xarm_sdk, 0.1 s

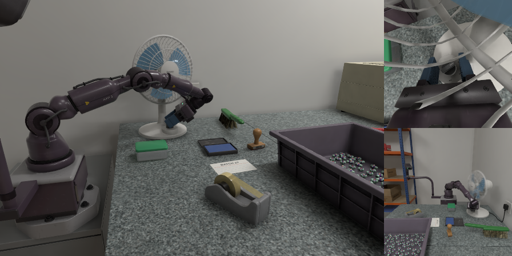R 391 219 64, -81 12 -57, 15 99 0, 44. Camera 253 -760 361, 22 92 -32, 97 -23 0
arm.set_servo_cartesian([391.1, 219.5, 64.2, -179.9, -55.4, 171.4])
arm.set_gripper_position(396)

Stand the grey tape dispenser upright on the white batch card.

arm.set_servo_cartesian([399.4, 215.0, 71.9, -180.0, -54.3, 167.4])
